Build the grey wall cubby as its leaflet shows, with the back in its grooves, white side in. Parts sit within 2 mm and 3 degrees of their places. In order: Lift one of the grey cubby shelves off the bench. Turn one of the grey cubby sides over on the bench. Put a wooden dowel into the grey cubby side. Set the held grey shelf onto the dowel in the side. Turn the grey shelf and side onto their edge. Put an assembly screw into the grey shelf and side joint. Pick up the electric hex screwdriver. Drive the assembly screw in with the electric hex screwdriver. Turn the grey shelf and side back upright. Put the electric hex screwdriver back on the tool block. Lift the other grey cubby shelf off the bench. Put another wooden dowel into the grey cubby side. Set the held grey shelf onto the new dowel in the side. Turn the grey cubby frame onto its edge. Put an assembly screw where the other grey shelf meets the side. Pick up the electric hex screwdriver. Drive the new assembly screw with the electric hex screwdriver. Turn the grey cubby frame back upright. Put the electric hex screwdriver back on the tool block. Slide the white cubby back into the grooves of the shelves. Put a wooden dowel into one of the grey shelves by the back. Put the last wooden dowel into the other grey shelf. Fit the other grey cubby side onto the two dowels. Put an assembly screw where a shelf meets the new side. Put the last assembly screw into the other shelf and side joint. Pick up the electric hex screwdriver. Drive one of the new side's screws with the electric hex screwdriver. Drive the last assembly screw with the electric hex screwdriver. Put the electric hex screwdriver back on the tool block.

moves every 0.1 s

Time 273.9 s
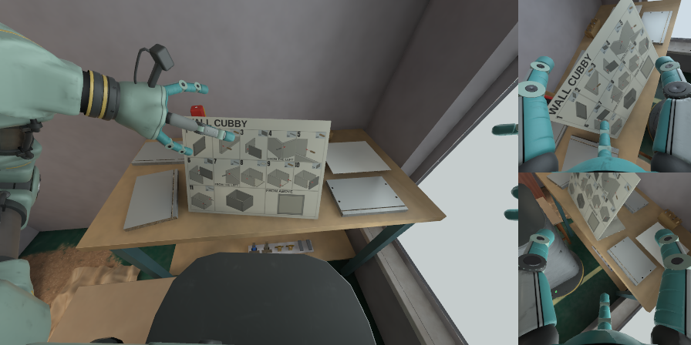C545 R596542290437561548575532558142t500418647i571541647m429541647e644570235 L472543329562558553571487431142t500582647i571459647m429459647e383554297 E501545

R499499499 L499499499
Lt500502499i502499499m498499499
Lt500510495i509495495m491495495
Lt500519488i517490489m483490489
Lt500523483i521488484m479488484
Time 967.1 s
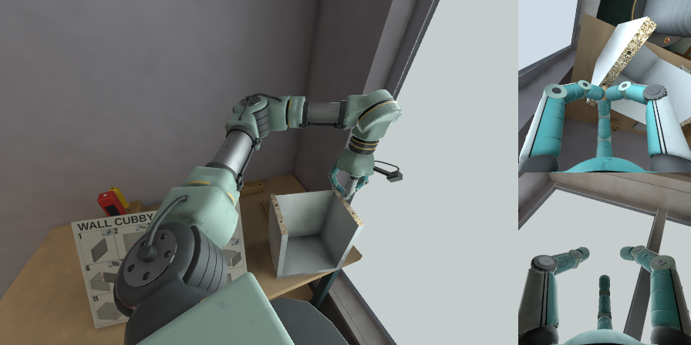C536 R620660211566575491508505600050t500467647i529517647m472516647e584621147 L564585341499600500466500406003t500510632i509496632m493495632e497533358 E557536

L500502499
L499504499
L499505499
L499505499
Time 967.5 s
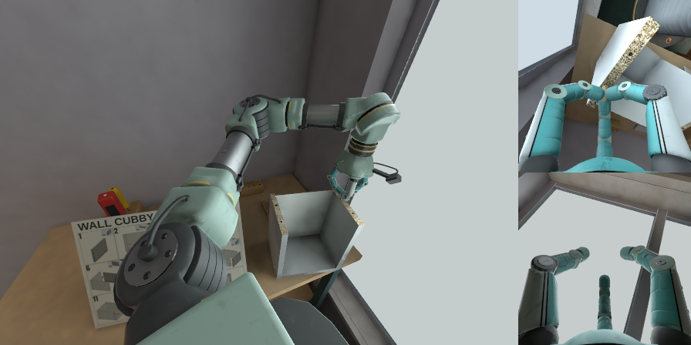C536 R620660211566575491508505600050t500467647i529517647m472516647e584621147 L564586341500600501466501406003t500510632i509496632m493496632e496534358 E557536

L499503499
hold
hold
L500503499t500491494i488508490m512507490
L500506499t500483486i478513478m522513478
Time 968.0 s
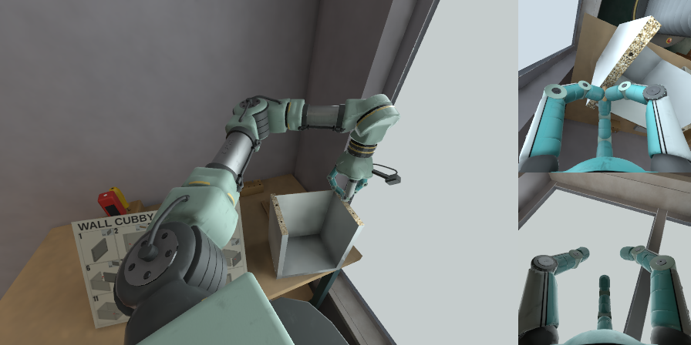C536 R620660211566575491508505600050t500467647i529517647m472516647e584621147 L564587341500600501466501406003t500510632i509496632m492496632e496535358 E557536

L499509499t500476476i471517462m529517462
L499513499
L499516499m530517462
L500518499t500476477
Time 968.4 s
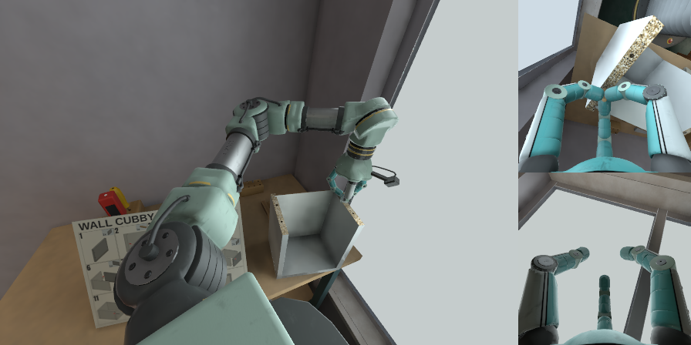C536 R620660211566575491508505600050t500467647i529517647m472516647e584621147 L564588341501600501466501406003t500509631i509495631m492495632e497536359 E557536

L500517499
Lm530518461
L500511499
L500506499
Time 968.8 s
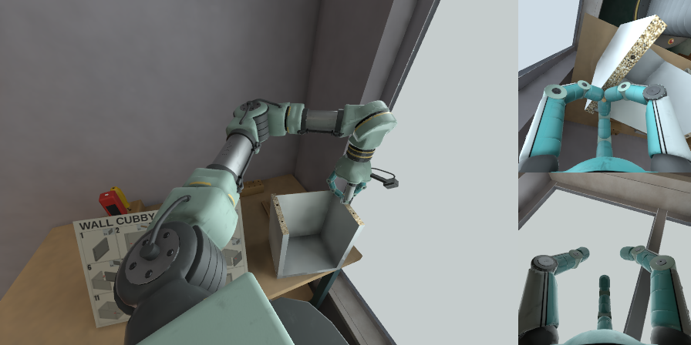C536 R621660212566575491508505600050t500467647i529517647m472516647e585622147 L565590341501600501466501406003t500509631i509495631m492495632e497537359 E557536

L499503499
L499500499
hold
hold
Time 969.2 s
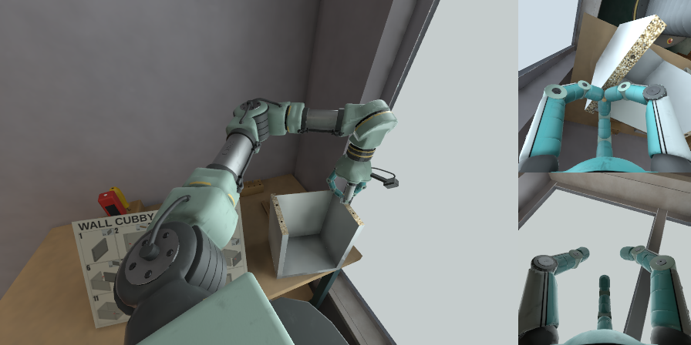C536 R621660211566575491508505600050t500467647i529517647m472516647e584621147 L564589341500600501466501406002t500509631i509495631m492495632e497536359 E557536

L500500499
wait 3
Lt500486489i481511483m519511482
Lt500500499i499500500m501500500
Lt500502500i501500500m499500500
Lt500503500i502499500m498499500
Lt500504500i503498500m497498500
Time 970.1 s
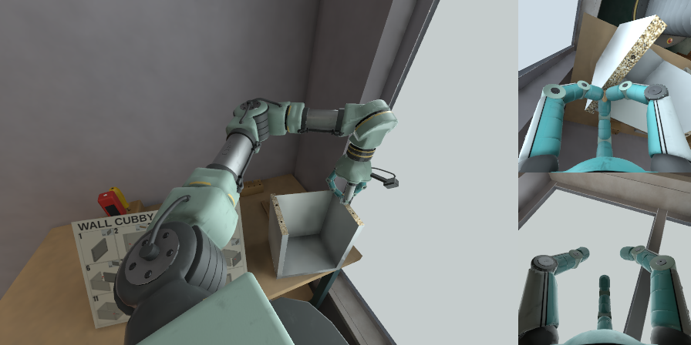C536 R620660211566575491508505600050t500467647i529517647m472516647e584621147 L564589341500600501466501406005t500511631i509495632m491495632e497536359 E557536

Lt500506500i505497500m495497500
Lt500505501i504497501m494496500
Li503498501m496498500
hold
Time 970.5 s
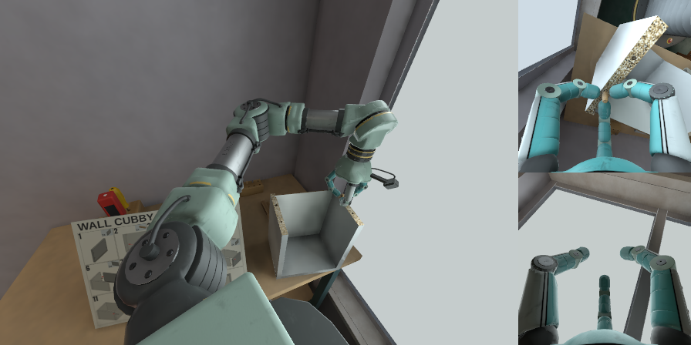C536 R620660211566575491508505600050t500467647i529517647m472516647e584621147 L564590341500600501466501406017t500517632i514492632m485491632e496536359 E557536

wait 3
L499493499
L498487499
L498482499
L498480499
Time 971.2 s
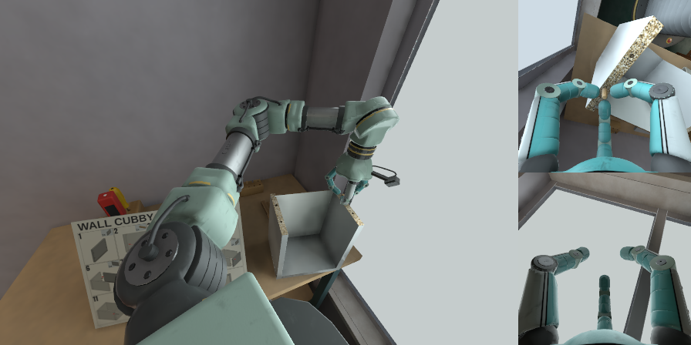C536 R620660211566575491508505600050t500467647i529517647m472516647e584621147 L564587341500600501466501406018t500517632i514492632m485491632e496535358 E557536

L499485499
L499490499
hold
hold
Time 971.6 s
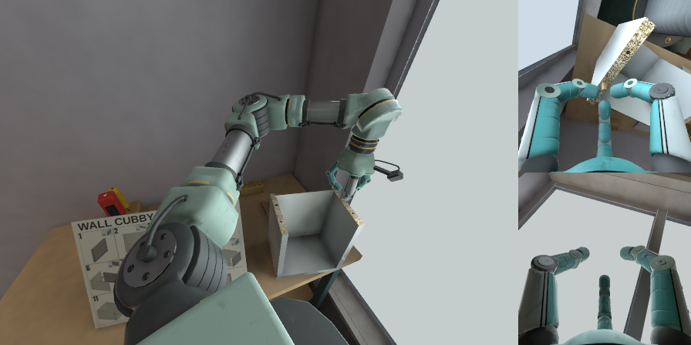C536 R620660211566575491508505600050t500467647i529517647m472516647e584621147 L564584341500600501466501406018t500517632i514492632m485491632e496533358 E557536

hold
hold
Lt500495500i496502500m504502500
hold
Lt500495500i496502500m504502500
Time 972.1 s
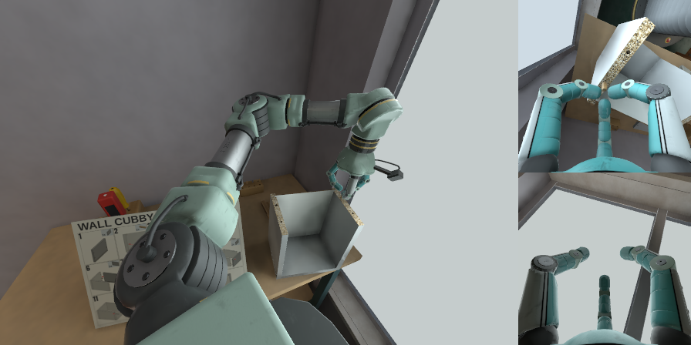C536 R620660211566575491508505600050t500467647i529517647m472516647e584621147 L564584341500600501466501406012t500514632i512493633m487493633e496533358 E557536

Lt500496500i496503500m504502500
Lt500496500i496503500m504502500
Lt500496500i496503500m504503500
Lt500496500i495502500m504503500
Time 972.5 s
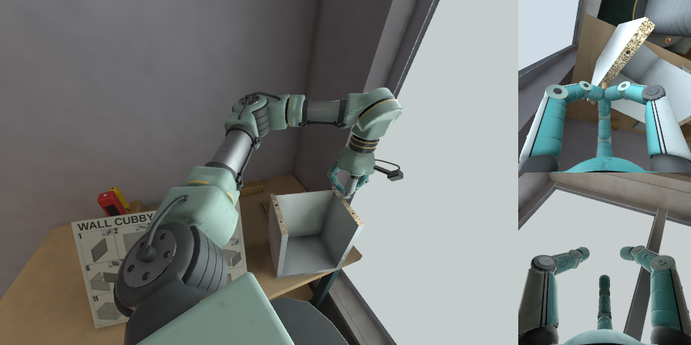C536 R620660211566575491508505600050t500467647i529517647m472516647e584621147 L564584341500600501466501406002t500509632i508496633m492495633e496533358 E557536

Lt500495500i496502500m504503500
Lt500499499i499501499m501501499
Lt500497498i496503497m504502497
Lt500497498i495503497
Li495503497
hold
Lt500497498
hold
L499500499
L499503499
L499506499
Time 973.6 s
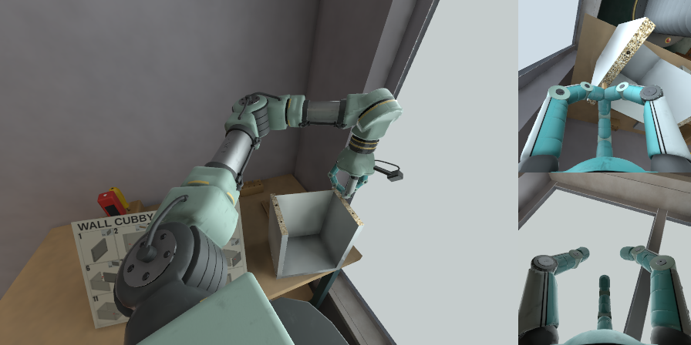C536 R620660211566575491508505600050t500467647i529517647m472516647e584621147 L564584341500600501466501406000t500507633i506496634m493496633e496533358 E557536

L499510500i496502497
L499513500
L499515499
L499517499m504503498
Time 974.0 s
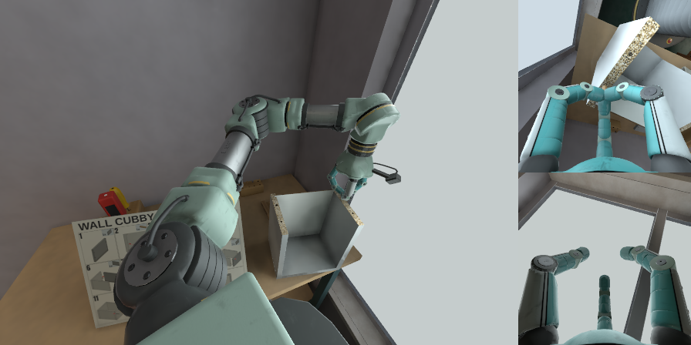C536 R620660211566575491508505600050t500467647i529517647m472516647e584622147 L564586341501600501466501406000t500507632i506496632m493495632e496534359 E557536

L499521500t500488491i484509486m517510486
L499523500t500480483i474516471m527516472
L498523500t500475477i469519460m531518461
L498520500i470519462m531518463
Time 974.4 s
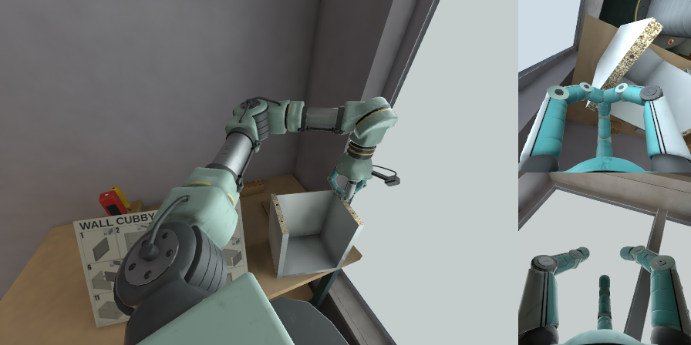C536 R621660212566575491508505600050t500467647i529517647m472516647e585622148 L565588341502600501466502406000t500505630i505495630m494496630e497535360 E557536

L498515500t500476478
L498507500
L498497500499500502500
L498488500i470519461m531518462
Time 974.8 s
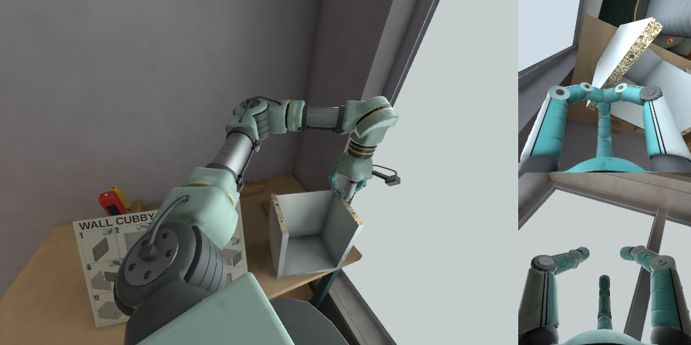C536 R621660212566575491508505600050t500467647i529517647m472516647e584621147 L565587341500600501466501406000t500505631i505496631m494496631e497535359 E557536

L498482500i470519460m530518461
L498480499t500475475i470518458m530517459
L497484498
hold
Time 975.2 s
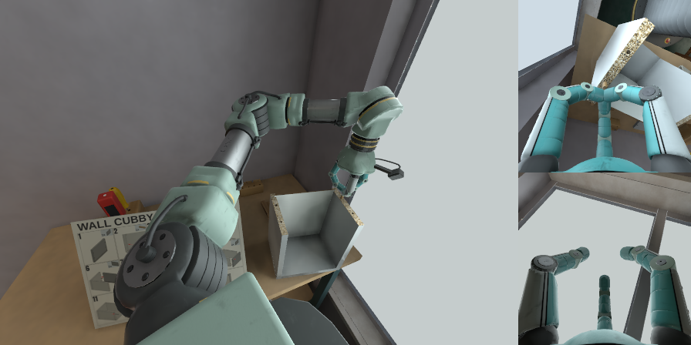C536 R620660211566575491508505600050t500467647i529517647m472516647e584621146 L564583341500600500466500406000t500505632i505496632m494497632e496532358 E557536

L499496499
hold
hold
Lt500477476i471517460m529517461
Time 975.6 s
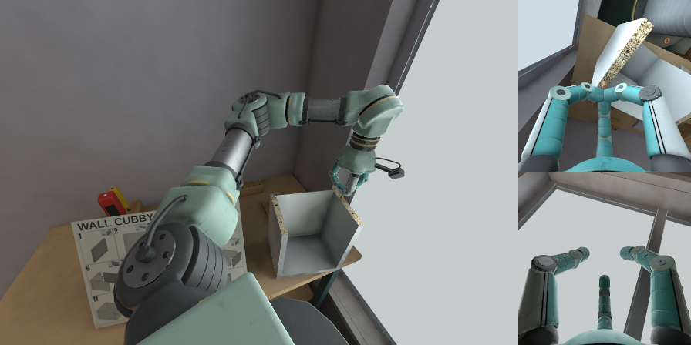C536 R620660211566575491508505600050t500467647i529517647m472516647e584621146 L564582341500600500466500406000t500505632i505496632m494497632e496532358 E557536

L499499499t500480480i474515467m526515468
L499503499t500484484i477513473m523512474
L499508499t500487488i481511480m519510480
L500513500t500491491i485508485m515507485
L500516500t500495494i490504490m510504490
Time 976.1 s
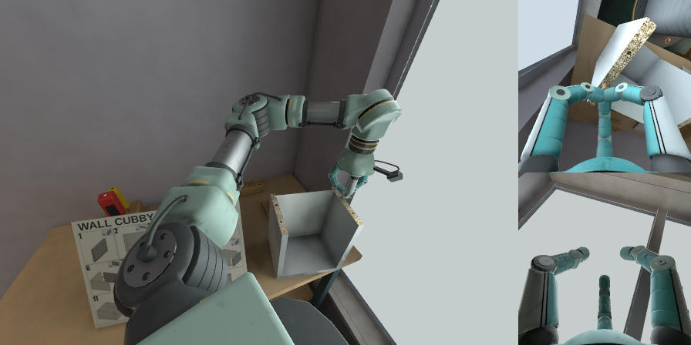C536 R620660211566575491508505600050t500467647i529517647m472516647e584621147 L564585341500600500466500406000t500506631i505496632m494497631e496533358 E557536

L500517500t500499498i495501496m505501496
L499517499t500502500i499498499m500498499
L499516499i499499500m500499500
L498519499t500497498i493503496m507503496
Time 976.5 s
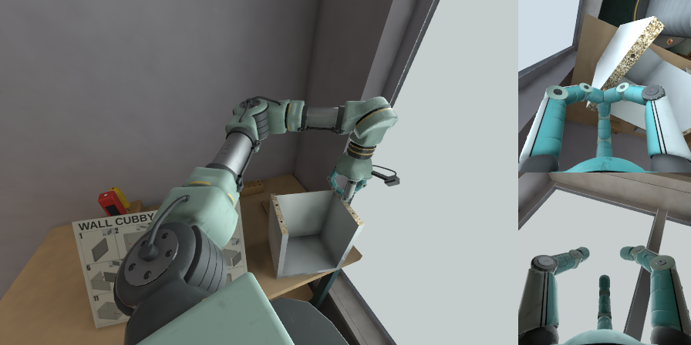C536 R620660211566575491508505600050t500467647i529517647m472516647e584622147 L565588341501600501466501406000t500507629i505495629m493495629e497535359 E557536

L499520499t500486490i481511482m519511483
L499522499t500502504i501500504m499499504
Li501500504
L498520499t500502505m499500504
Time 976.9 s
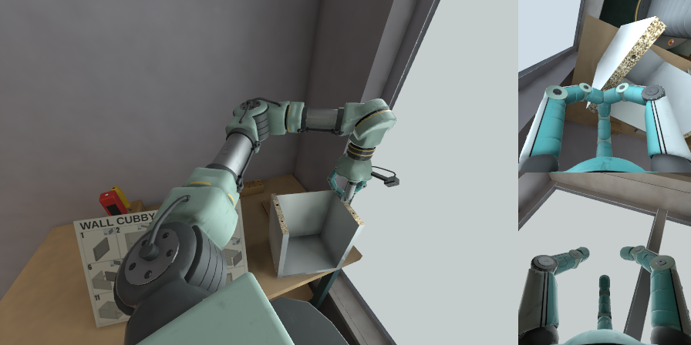C536 R621660212566575491508505600050t500467647i529517647m472516647e585622148 L566589342502600501467501406000t500506628i505495629m493495628e497536360 E557536

L498513499
L498506500i501501504
L498495500t500503504i503500504m497499504
L498484500t500495497i491507493m509506493
L499477499t500484488i479514478m521513479
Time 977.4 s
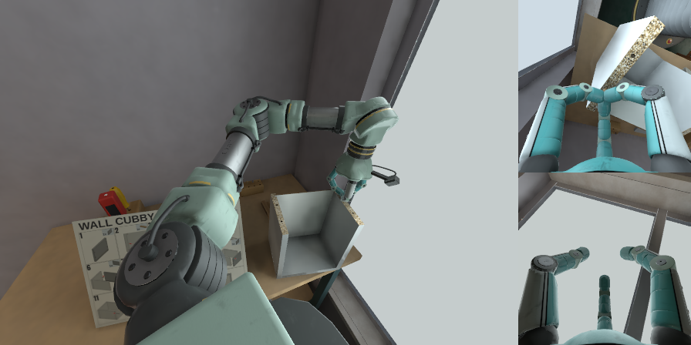C536 R621660212566575491508505600050t500467647i529517647m472516647e584622147 L565588341500600500466500406000t500507630i506495630m493495630e497535359 E557536

L499473498t500477479i472517463m528517464
L498479497t500499503i499502503m501501503
L498487498t500498503i498502503m502501503
Lm503502502
